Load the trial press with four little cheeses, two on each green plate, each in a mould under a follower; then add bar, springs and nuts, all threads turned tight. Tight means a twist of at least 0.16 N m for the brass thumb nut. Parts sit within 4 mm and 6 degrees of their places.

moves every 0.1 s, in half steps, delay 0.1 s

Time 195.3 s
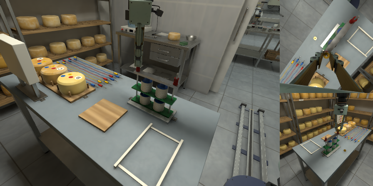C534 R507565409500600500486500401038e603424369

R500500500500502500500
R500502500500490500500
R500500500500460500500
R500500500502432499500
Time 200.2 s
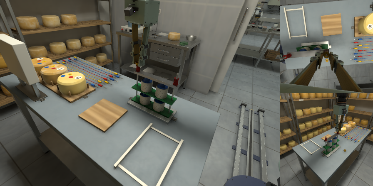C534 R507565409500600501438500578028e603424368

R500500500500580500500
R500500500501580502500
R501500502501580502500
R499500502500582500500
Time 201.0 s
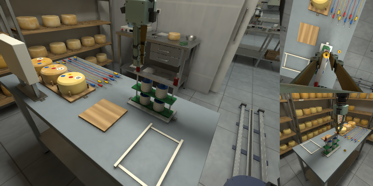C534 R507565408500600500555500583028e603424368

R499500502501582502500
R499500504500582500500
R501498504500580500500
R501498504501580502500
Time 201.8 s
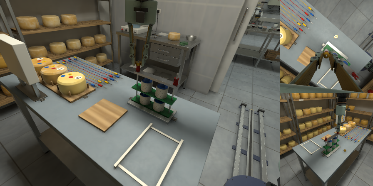C534 R507565408500600500599500487028e603424368

R501498504502548499500
R503498503500540500500
R503498503500538500500
R502498501500538500500
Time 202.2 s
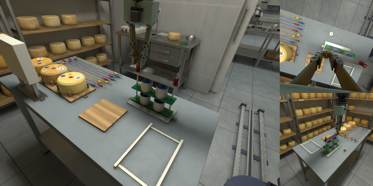C534 R507565409500600500589500454029e603424369

R500498500502534499500
R500498500502522499500
hold
R500498500500502500504
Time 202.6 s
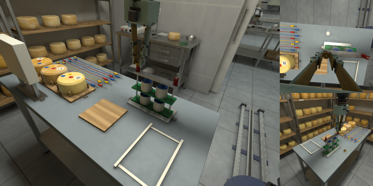C534 R507565409500600501578501437029e603424368

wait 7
R499496498
hold
hold
R499496498500512500500
R499496498500522500500
R499496498498528501500
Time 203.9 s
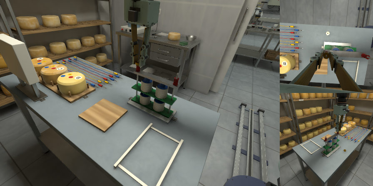C534 R507565409500600501575500433029e603424368

R500496500499528502500
R500496500501528502500
R502496499500526500500
R502496501500518500500
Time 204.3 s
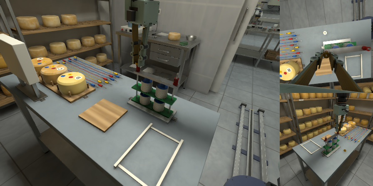C534 R506565408499600500562501422028e603424368

R502496501500508500500
hold
hold
hold
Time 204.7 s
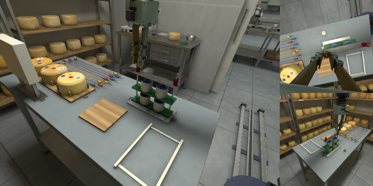C534 R506565408500600500556500417028e603424368

R502496501500516500500
R502496501500526500500
R502496501500522500500
hold
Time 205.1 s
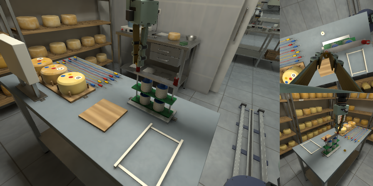C534 R507565409500600500549500413029e603424368

hold
hold
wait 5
R501494502500500500513
hold
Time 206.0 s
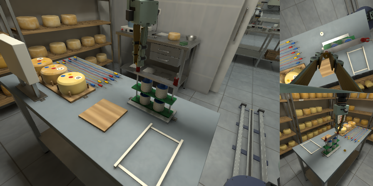C534 R507565409500600500545500411029e603424368

hold
R500496500
hold
hold
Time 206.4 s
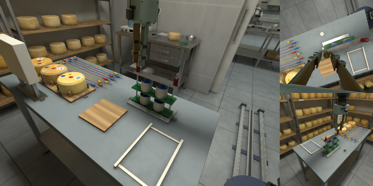C534 R507564409500600500545500411042e603424368

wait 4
R500502500
R500504500
hold
hold
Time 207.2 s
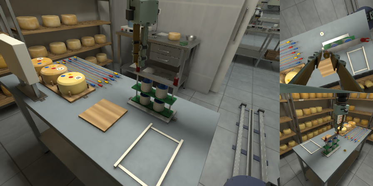C534 R507565409500600500545500411042e603424369

hold
R500488500
R502474499
R503456503500498500500
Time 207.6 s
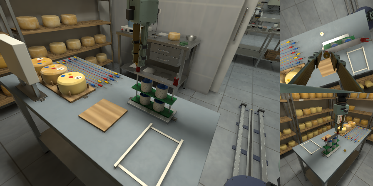C534 R507563409500600500545500411042e603424368

R506452509500494500506
R513468519500486500500
R522492529500478500500
R532524541499470498500
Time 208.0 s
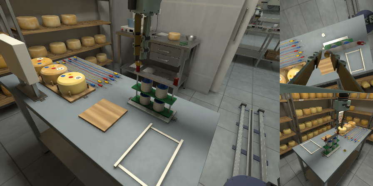C534 R509555411499600501552501414047e607420368

R538548550499464498500
R539560554500462500500
R541562553500460500500
R540560551500460500500
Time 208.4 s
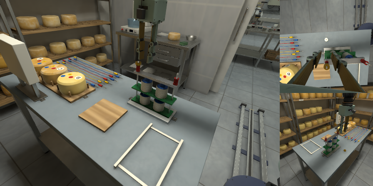C534 R517567423499600500575500434048e608422376

R539564552502462499500
R535570547502468499500
R529576538502474499500
R519590524502482499500
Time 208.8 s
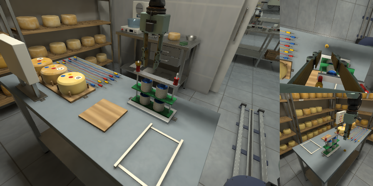C534 R524579432500600499588500452048e608426383

R510600514502490499500
R503606505
R501604502
R499586498
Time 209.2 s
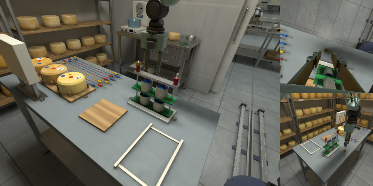C534 R526600435501600499591499458048e602435389

R499564498
R499536498
R502518499
R500504500
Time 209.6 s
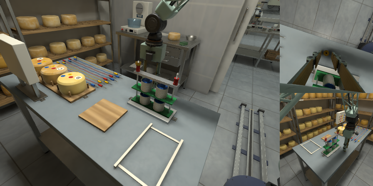C534 R526613434500600500591500458048e596443392

hold
hold
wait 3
R500504500
R500510500500498500500
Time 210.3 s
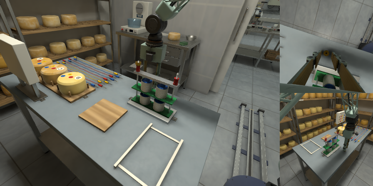C534 R526613434500600500591500458048e596443392

R500518500
R500524500
R500526500
R500524500
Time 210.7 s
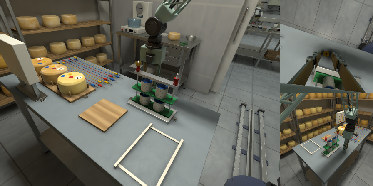C534 R526616434500600500591500458048e595445393

R500518500
R500510500
R500504500
hold
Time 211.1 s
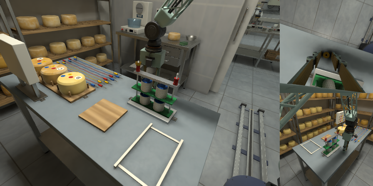C534 R526620434500600500591500458048e594448394

R500500500500500500475
hold
hold
hold
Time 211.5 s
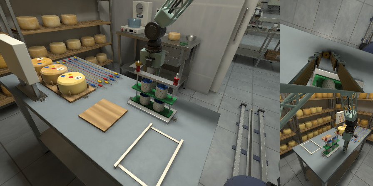C534 R526620434500600500591500458028e594448394

hold
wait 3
R500494500
R500484500
R500464500500496500500
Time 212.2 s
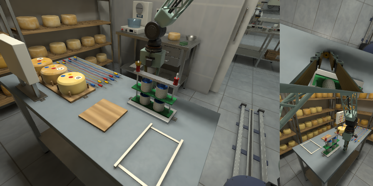C534 R526619434500600500591500458028e594447393

R500446500500490500500
R501430498500480500500
R502418493500474500500
R508416481499468498500
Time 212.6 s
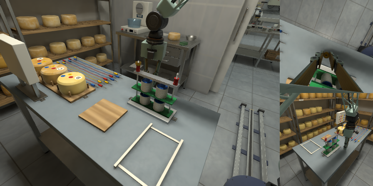C534 R526605434499600501595501470028e600438390

R512420468499464498500
R519430454499462498500
R524434442498464499500
R526436435497464497500
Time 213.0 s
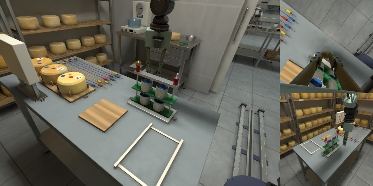C534 R529591427499600501600502493028e605429384

R526436433497462497500
R526438433499462496500
R526438435497464497500
R526438435497464497500
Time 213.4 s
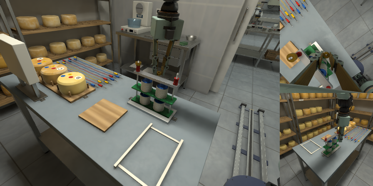C534 R535578413499600501598501521028e614417373

R524438436497462497500
R526438433498462499500
R526436433498464499500
R526436433497464497500
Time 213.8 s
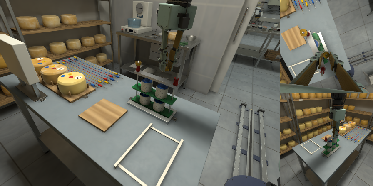C534 R541563398498600501587501549028e626404360

R524438434497464497500
R523446438497462497500
R524454442498462499500
R519480454498466499500
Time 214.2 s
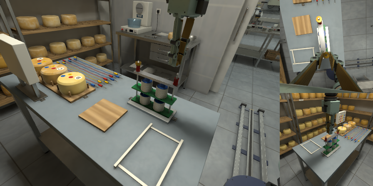C534 R546551385499600501570500571028e636396351

R512506468497472497500
R504528482497478497500
R500534494498486499500
R499526498
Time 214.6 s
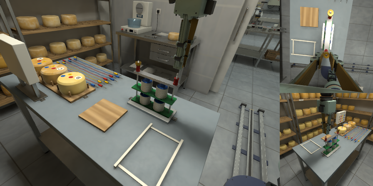C534 R548555380500600500558500582028e635396350

R500512500501498502500
R500504500
R500500500500500500500
R500500500
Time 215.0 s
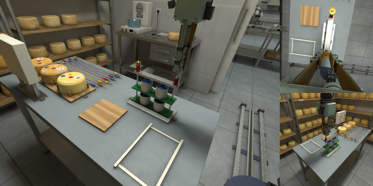C534 R548557380499600500557500582028e634397350

hold
hold
R500502500
hold
R500508500
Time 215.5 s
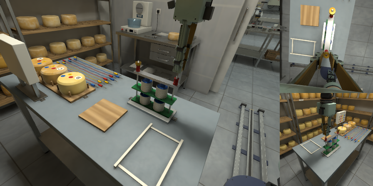C534 R548557380500600500557500582028e634397350

R500512500
R500516500
R500518500
R500518500
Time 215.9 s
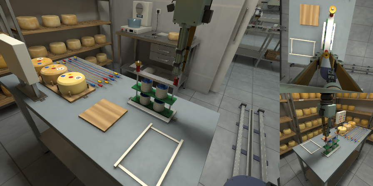C534 R548560380500600500557500582028e632398351

R500518500
R500512500
R500508500
R502504499
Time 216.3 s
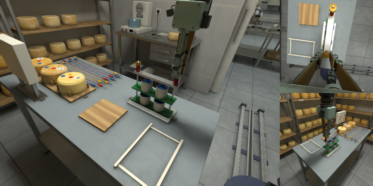C534 R548563380499600500557501582028e631399351

R500504500
hold
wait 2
R500504500502534499500
R500504500500568500500
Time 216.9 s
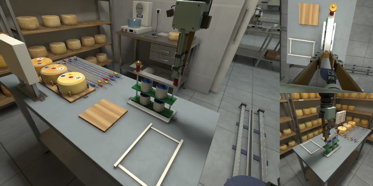C534 R548563380499600500559500581028e630399351

R500504500500586500500
R500504500500586500500
R500504500500586500500
R500504500498586501500
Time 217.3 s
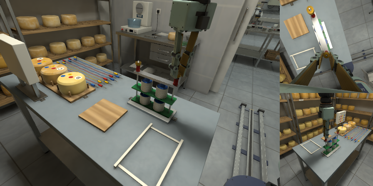C534 R548563380500600501592500540028e630399351

R500504500498586501500
R500504500500588500500
R500502500500588500500
R500502500500586500500
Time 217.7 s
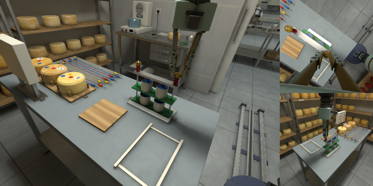C534 R548563380500600501596500471028e630399351

R500502500498586501500
R500502500500586500500
R500502500500586500500
R500502500500586500500
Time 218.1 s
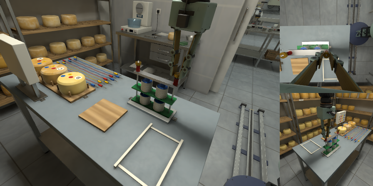C534 R548563380500600500561500421028e630399351

R502502499500586500500
R502502499501586502500
R502502499500576500510
R502502499500544500500
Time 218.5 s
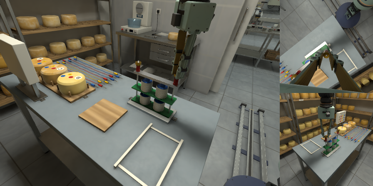C534 R548563380500600500511500401028e630399351

hold
R500502500500502500500
hold
hold
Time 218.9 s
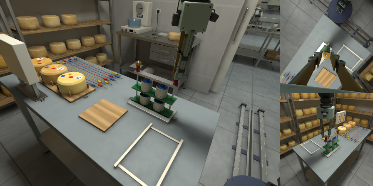C534 R548564380500600500490500400039e630399351

R500500500
R500506500
R500508500500490500500
R500506500500460500500
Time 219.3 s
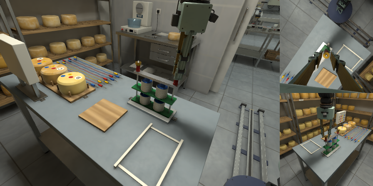C534 R548564380500600500491500400039e630399351

R500500500500430500500
R500500500500418500500
R500500500500416500500
R500500500500416500500
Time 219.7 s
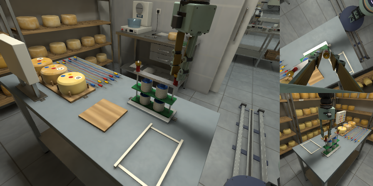C534 R548565380500600500539500408039e630400352

R502500499500416500500
R500500500500418500500
R500500500500418500500
R500500500500416500500
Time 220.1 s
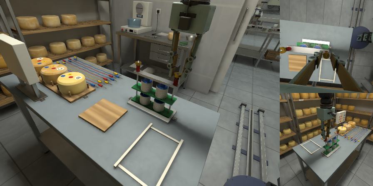C534 R548565380500600500589500454039e630400352

R500500500500416500500
R500500500500416500500
R500500500502418499500
R500500500502418499500
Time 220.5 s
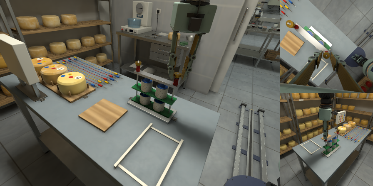C534 R548565380499600500600501506039e630400352

R500500500500418500500
R500500500499418498500
R500500500500418500500
R500500500500416500500
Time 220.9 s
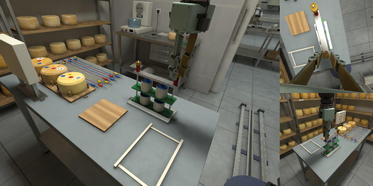C534 R548565380500600500574500567039e630400352

R501500502500416500500
R500500500500418500500
R500500500500418500500
R500500500500416500500
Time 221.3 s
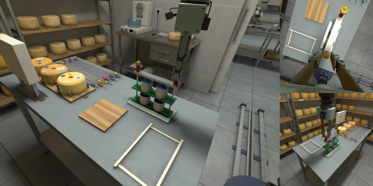C534 R548565380500600500522500597039e630400352

R500500500500416500500
R500500500502418499500
R500500500502418499500
R500500500500416500500
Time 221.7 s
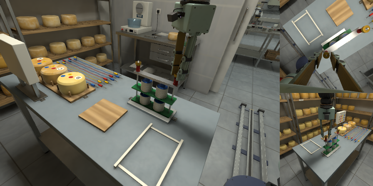C534 R548565380500600500463500593039e630400352

R500500500500416500500
R500500500500418500500
R499500498500418500500
R500500500500418500500
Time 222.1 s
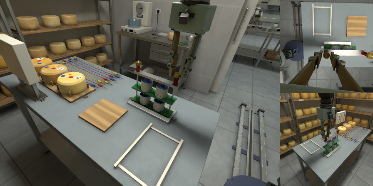C534 R548565380500600500416500554039e629400352

R500500500500418500500
R500500500500416500500
R500500500500416500500
R500500500500416500500
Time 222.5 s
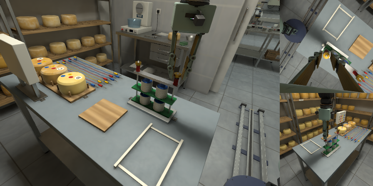C534 R548565380500600500400500504039e629400352

R500500500500418500500
R500500500500418500500
R500500500500418500500
R500500500500416500500
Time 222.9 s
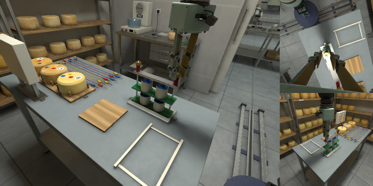C534 R548565380500600500416500446039e630400352

R500500500500432500500
R500500500500464500500
hold
hold
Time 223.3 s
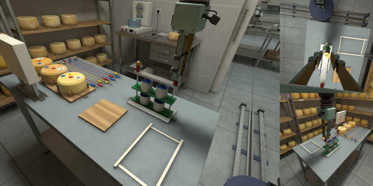C534 R548565380500600500443500418039e629400352

R502498499500502500483
hold
R500500500
hold
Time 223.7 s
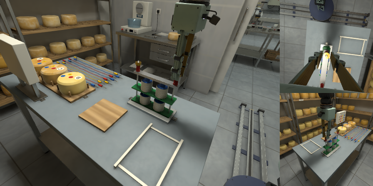C534 R548565380500600500442500418033e629400352

hold
hold
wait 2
R500500500500534500500
R500500500500568500500
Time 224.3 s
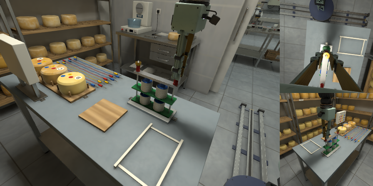C534 R548565380500600500441500420028e629400352

R500500500500582500500
R500500500500582500500
R501500502500582500500
R501500502500584500500
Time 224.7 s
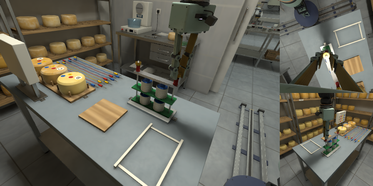C534 R548565380500600500406500467028e629400352

R501500502500584500500
R500500500500584500500
R501500502500582500500
R501500502500582500500
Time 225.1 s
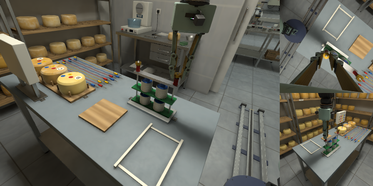C534 R548565380500600500402500520028e629400352

R501500502500584500500
R502500501500584500500
R502500501500584500500
R502500501500584500500
